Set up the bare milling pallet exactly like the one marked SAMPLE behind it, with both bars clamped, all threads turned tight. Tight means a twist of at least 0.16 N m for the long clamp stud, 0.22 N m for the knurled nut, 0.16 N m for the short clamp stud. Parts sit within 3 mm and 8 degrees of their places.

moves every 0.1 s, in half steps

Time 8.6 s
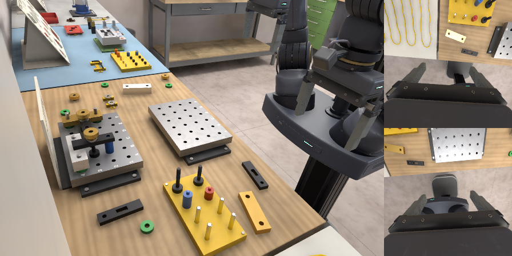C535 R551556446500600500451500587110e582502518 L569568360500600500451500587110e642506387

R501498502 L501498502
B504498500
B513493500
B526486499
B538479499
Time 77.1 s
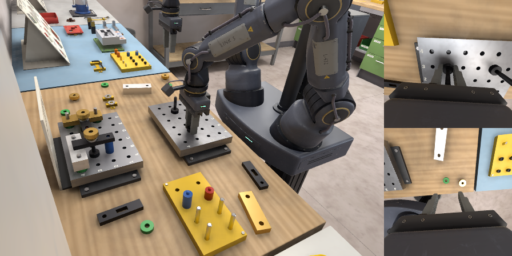C535 R482592522500600500452500588050e552505543 L508620425500600500466500594025e562514392

L502498500500610498500
L502498499500610498500
L502498499500610500500
L502498499500610500500
L502498499500610500500e492524465
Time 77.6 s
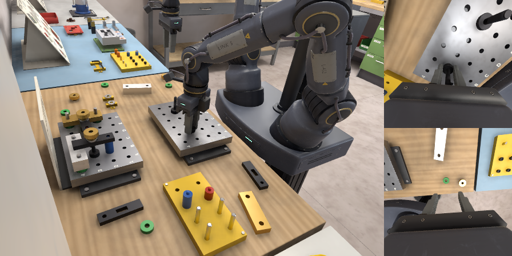C535 R482592522500600500452500588050e552505543 L508620425500600500561500580025e560518385

L502498499500610500500
L502498499500612500500
L502498499500612500500
L502498499500612500500
L502498499500610500500
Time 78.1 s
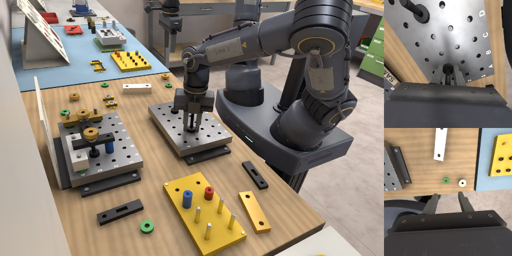C535 R482592522500600500452500588050e552505543 L509620425500600500600500491025e558525377

L502498499500610500500e491532471
L502498499500612500500
L502498499500610500500
L500498498498610500500
L500498498498610500500e491534477
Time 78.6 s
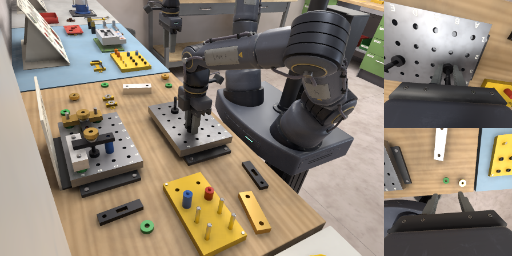C535 R482592522500600500452500588050e552505543 L509620425500600500547500412025e556532370

L500498498500612500500
L500498498500610500500
L500498500500604500500
L500498500500564500500
L500498500500524500500
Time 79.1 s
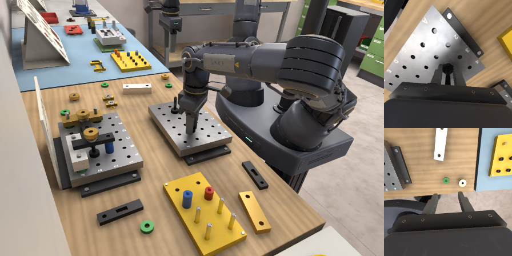C535 R482592522500600500452500588050e552505543 L509620425500600500462500408025e555540365

hold
hold
L500498500500500500510
L500498500500500500508
hold
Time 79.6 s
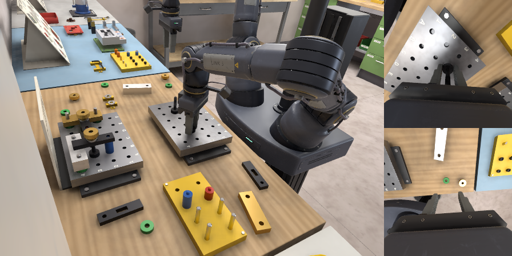C535 R482592522500600500452500588050e552505543 L508620425500600500459500409034e555540365

hold
L504500501500492500500
L504500501500454500500e503490505
L504498501500414500500
L504498501500394500500
